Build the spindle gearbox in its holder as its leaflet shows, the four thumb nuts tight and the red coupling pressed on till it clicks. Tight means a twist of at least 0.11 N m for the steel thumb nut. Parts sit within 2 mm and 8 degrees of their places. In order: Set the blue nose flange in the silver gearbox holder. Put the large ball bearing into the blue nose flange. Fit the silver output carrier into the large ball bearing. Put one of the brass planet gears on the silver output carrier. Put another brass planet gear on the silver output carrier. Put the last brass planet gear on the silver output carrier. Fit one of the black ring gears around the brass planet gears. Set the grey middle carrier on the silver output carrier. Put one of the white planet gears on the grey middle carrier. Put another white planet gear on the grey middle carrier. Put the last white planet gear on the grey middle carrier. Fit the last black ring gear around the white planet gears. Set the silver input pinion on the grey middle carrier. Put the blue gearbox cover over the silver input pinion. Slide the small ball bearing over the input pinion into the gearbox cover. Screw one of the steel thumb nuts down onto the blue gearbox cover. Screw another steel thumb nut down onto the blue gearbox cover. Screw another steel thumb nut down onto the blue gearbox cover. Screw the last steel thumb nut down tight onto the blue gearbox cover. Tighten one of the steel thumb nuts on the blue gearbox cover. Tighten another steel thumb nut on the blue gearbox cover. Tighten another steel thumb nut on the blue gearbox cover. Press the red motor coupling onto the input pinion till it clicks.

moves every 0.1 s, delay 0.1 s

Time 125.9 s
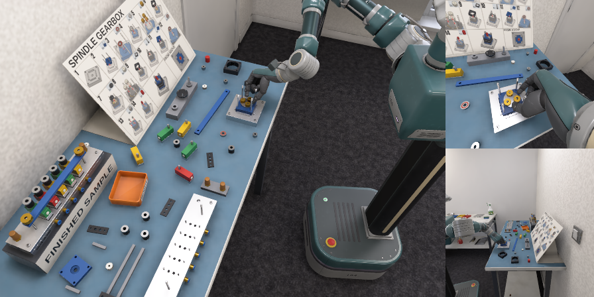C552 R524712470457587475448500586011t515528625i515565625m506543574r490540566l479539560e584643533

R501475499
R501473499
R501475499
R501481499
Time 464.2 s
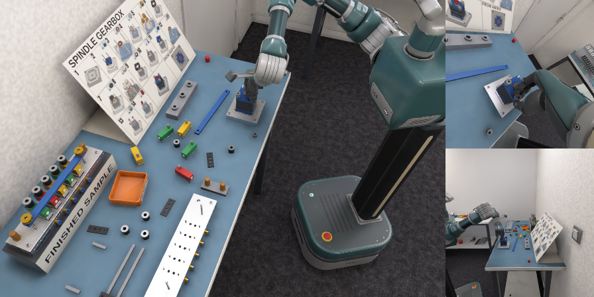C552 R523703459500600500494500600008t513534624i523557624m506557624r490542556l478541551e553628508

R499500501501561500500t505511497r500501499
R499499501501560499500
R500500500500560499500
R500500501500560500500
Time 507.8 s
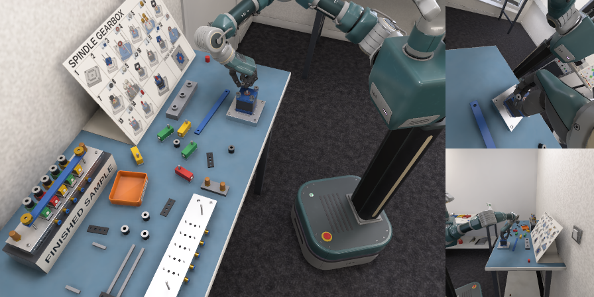C552 R517702475500600501600500505007t514536623i524558625m506558625r490543556l478542551e552638521

R501499501499561500500e522514548
R501498501500561500500
R501499501500561500500e533513550
R501499500500560501500e537510546
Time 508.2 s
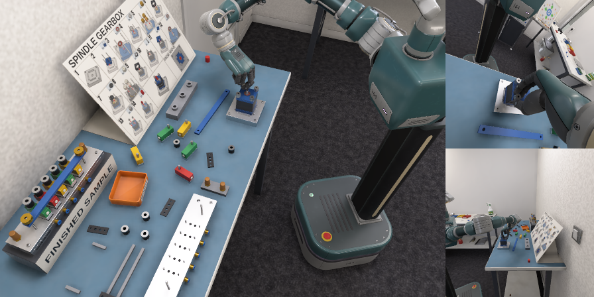C552 R517703476501600501571500430007t515537624i524558625m506558626r490543556l478542551e560642538

R501499500499559501500e538513543
R502499500499557501500
R502499499499553500500e532502526
R502499498499549500500t502506498
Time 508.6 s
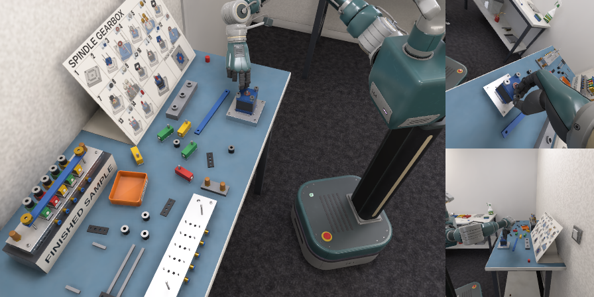C552 R517702476501600501499501400007t516537624i524559625m506558626r490543556l478542551e574645554

R501499498499533501500t501503499i499498499m500498499
R501499498499513501500t499500500i500501500m500501500e507501505
R500498499500486501500t500499500i500502500m500502500e493519502
R500497500500464501500t500501500i500501500m500501500e481530497
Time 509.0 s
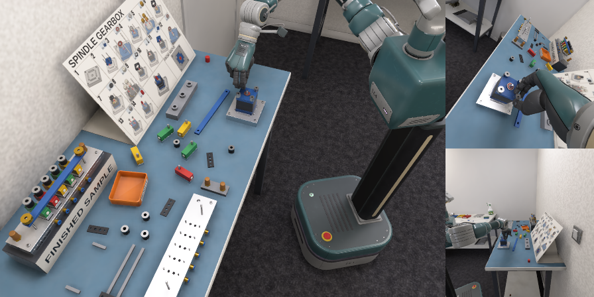C552 R517702476500600500455500411009t516535624i524559625m506558626r490543556l478542551e581643558

R499496500499450501500t501500500
R500495500499444501500t500498500i500502500m500502500
R500495499499441501500t500495500i500504500m500506500r500499502l500499501
R500496499499440501500t499495500i500504500r500500504l501498505
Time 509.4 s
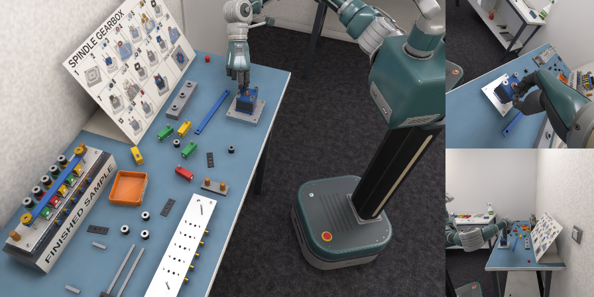C552 R516701476500600500513500401012t516534624i524562625m506560626r490543556l478542551e571651553

R500498499500440500500i500502500m500503499r500499504l500499504
R500499499500440500500r500498506l501498504
R501499499501440501500l501498503e471496456
R501500499501441501500t500499500i500499500r500498503l501499503e477489457
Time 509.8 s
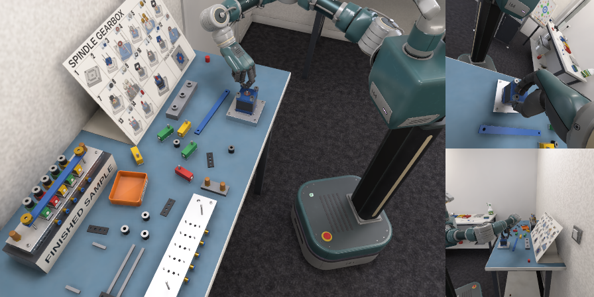C552 R516700476500600499581499442021t515530624i524565625m506565625r490541561l478540555e557652538

R501499499501441501500r500500502e485475458
R501499499501441501500r500500502l500500501e491467460
R501499500501440501500l500500501e497465465
R501500501501440501500e502470474
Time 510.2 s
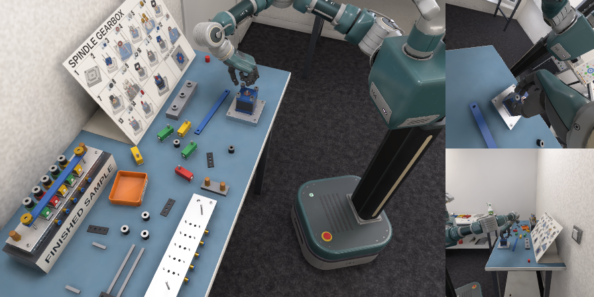C552 R516700475500600499598500520021t515529624i524565625m506565625r490540565l479539558e551644522

R501500501500440501500e505474484
R501500501500441501500
R502499500500441501500
R502500500500440501500e511490513
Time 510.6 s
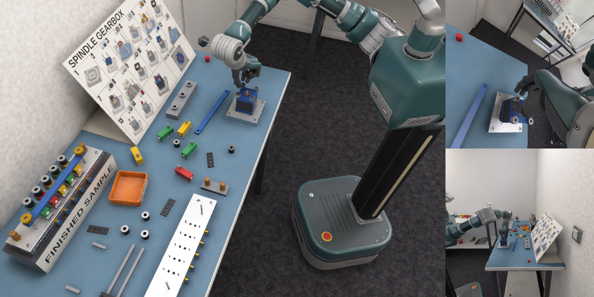C552 R516700475500600499552500585021t515529624i524565625m506565625r490540566l479539559e552633515

R502499499500440501500
R503500499500441500500
R502500499499441500500e518500536
R502500499499440500500
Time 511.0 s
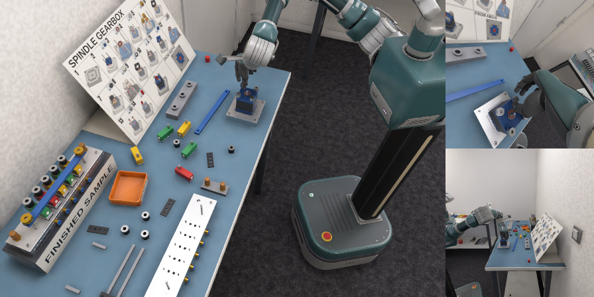C552 R517700475500600500473500596021t515529624i524565625m506565625r490540566l479539559e557630523

R502500499499440500500
R503500499499441501500
R502501499498441501500t500501500i500499500
R502502499498441501500t500505499i499497499m500498499r500500499l500501500
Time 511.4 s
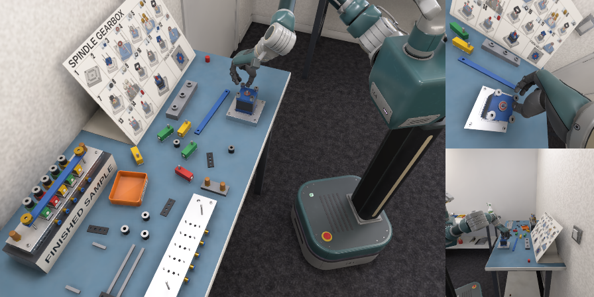C552 R517700476501600500411500546021t515529624i524565625m506565625r490540566l479539559e567634541

R501503499498443500500t500502500i500497500m500498500r499500500
R501503499498448501500t500503500i500496500m500496500l500500501
R500502499498455501500t500502501i500501501m500497501r500500501e521520521
R500501499499473501500t500503500i500502500m500496500
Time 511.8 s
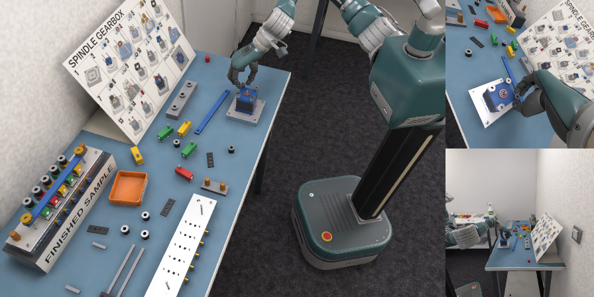C552 R517702476500600501405501470016t515532624i524561625m506563625r490540566l479539559e578646557

R500499499499489500500t500504500m500496500
R501500499t500501500i500498500m500501500
Rt500505498i499495499m500499499r500500499l500500499
Rt500506498r500500497l501500497
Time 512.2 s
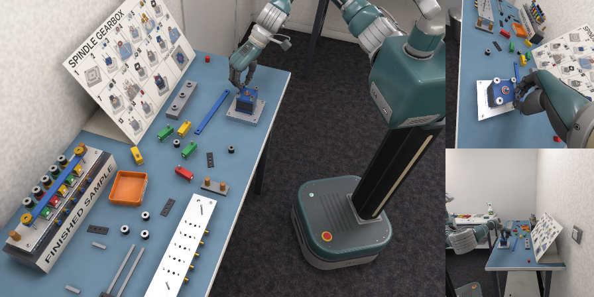C552 R517702476500600500415500447012t515534625i524563625m506560625r490540566l479539560e581649560

Rt500504499
Rt500505499m500498500r500500497l501501497
R501500499500512500500t500506498i500497499r500500497l501500497e497504499
R501500499501530500500t500507498m500498499r500500497l500500498e488502493
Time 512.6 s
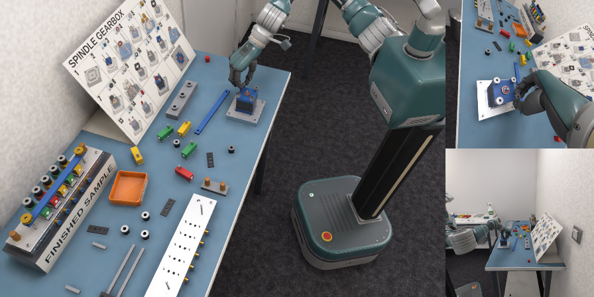C552 R517702476500600500415500448010t515535624i523560625m506559625r490540563l479539557e581649560

R501501499501546499500t501508498i500496499m500497499r500500497l500500498
R501500499502554499500r500500497l500501498
R500500500502558500500t502509498i499495499m500496499l500501498
R499500500502560500500t502509497r500501498l500501498e464476455
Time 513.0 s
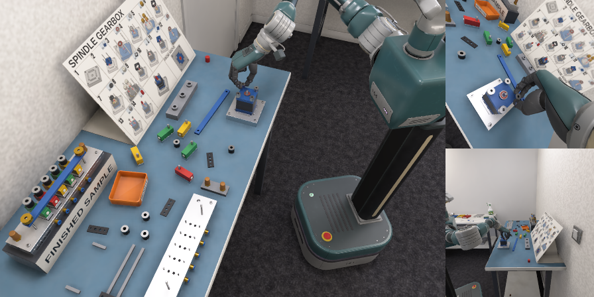C552 R517702476501600499400501499008t514536624i524559625m506558625r490540559l479540554e574646554

R499500501502561500500t502511497i499495499
R499500501502561499500r500501499l500501499e469483451
R500500501502560499500r499501499l500501499e476482451
R500500501502560499500e482481453
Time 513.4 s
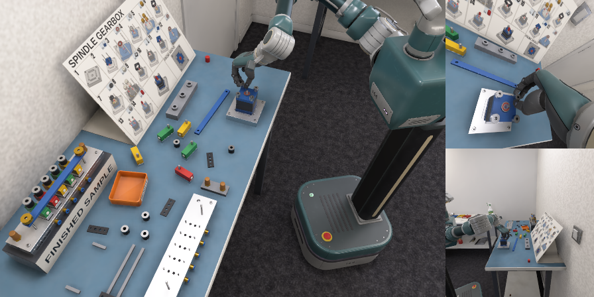C552 R517702475500600499431501572007t514535624i524557625m506557624r490541557l478541552e560638535

R500500501502561499500e487481456
R500500502502561499500t504512496i499498499r500501499e489489464
R499499502501561500500
R499499502501560500500
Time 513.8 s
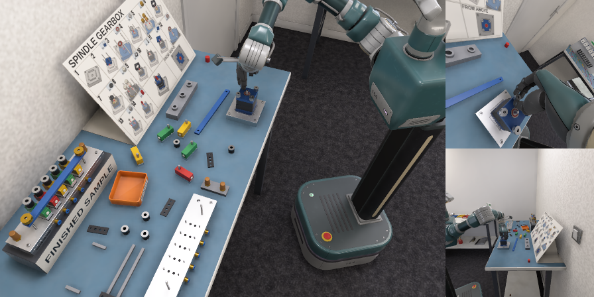C552 R517702475500600500505500600007t513535624i524557625m506557625r490542557l478541551e554631518

R499499502500560499500e492510492
R500499501500560499500t506512496r500501499
R500499501500561500500
R500499501500561500500
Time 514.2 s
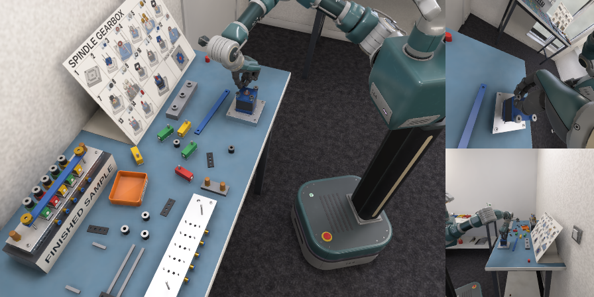C552 R516702475500600500576500565007t514536624i524558625m506558625r490542556l478541551e551635515

R500499502500561500500i499496499m499495498
R500499502500560499500
R501498501500560499500
R501498501500561500500t503509497i499494498e521513546
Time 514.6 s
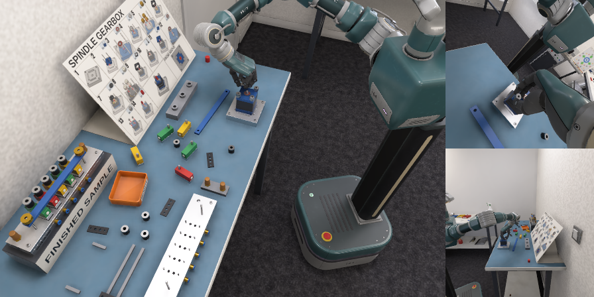C552 R516703475500600501599500488007t516537623i524559625m505559625r490543556l478541551e553638523

R502498501500561500500
R502499501499561500500e532516552
R502498500499560500500
R502499499499560501500e538514544
